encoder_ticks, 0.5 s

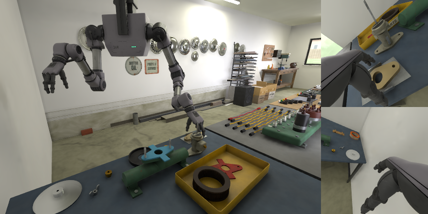R joints 4 0 138 0 -105 0, 410 -270 327, 0 0 -100, 100 0 0, 96, tips 15 -12 123, 26 106 124, 5 106 125, -11 40 66, -27 38 59. L joints -30 22 95 -16 -42 65, 280 456 30, 0 0 -100, -76 -64 0, 96, tips 15 12 123, 26 -106 124, 5 -106 125, -11 -40 66, -27 -38 59. Torso joints 667. Base. Camera 1145 338 466, -95 -10 -30, -10 100 -1
2090,2045,3621,2044,853,2047,96,15,-12,123,26,106,124,5,106,125,-11,40,66,-27,38,59,1704,2296,3132,1862,1570,2792,96,15,12,123,26,-106,124,5,-106,125,-11,-40,66,-27,-38,59,667,0,0,2048

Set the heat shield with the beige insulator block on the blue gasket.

2090,2045,3621,2045,852,2047,96,15,-12,123,26,105,125,5,107,125,-11,40,66,-27,38,59,1718,2283,3092,1846,1598,2796,96,15,10,124,26,-104,125,5,-106,125,-12,-40,66,-27,-38,59,667,0,0,2048
